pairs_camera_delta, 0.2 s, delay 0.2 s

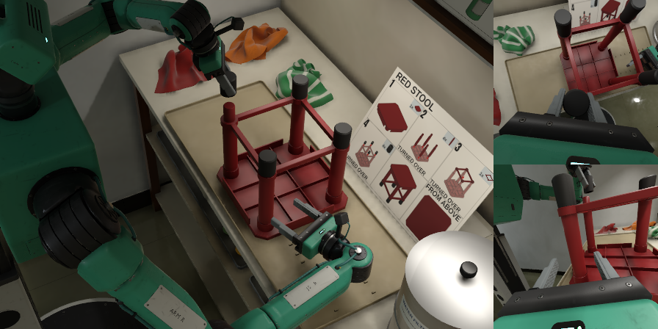R 97 117 1619, -72 -50 48, 69 -53 49, 71. L -42 -198 1658, 41 62 67, 3 73 -69, 41. Base. Camera 1378, 0 -69 -73

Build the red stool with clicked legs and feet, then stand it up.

R: position x=+0 y=+0 z=+0 | L: position x=+2 y=+28 z=-11 rotation rx=-0.3 ry=+1.3 rz=+2.0 grip=-40 | base forward=+0 left=+0 turn_left=+0.0
